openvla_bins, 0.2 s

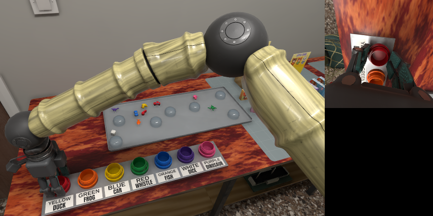R -316 223 643, -3 75 66, -12 -66 74, 56. Camera 647, 3 -75 -66

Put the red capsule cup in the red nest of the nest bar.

128 128 128 128 128 128 139
